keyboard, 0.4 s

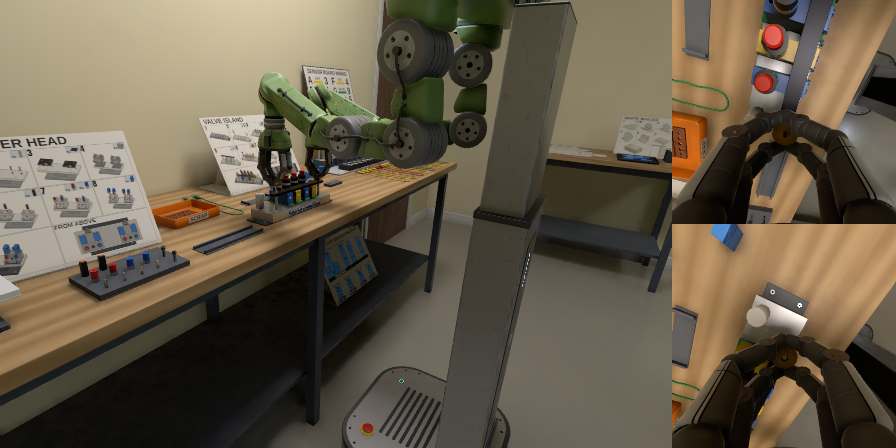R -49 293 1306, -1 100 0, 99 1 -12, 0, tips 20 -2 145, 18 7 147, -18 3 145, -18 -3 146. L -169 273 1125, 0 100 0, 94 0 -33, 0, tips 20 2 145, 18 -3 146, -18 -3 146, -18 6 146. Base. Camera 397, 1 34 94, 100 -4 0

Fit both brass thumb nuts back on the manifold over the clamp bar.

R> d1 e50
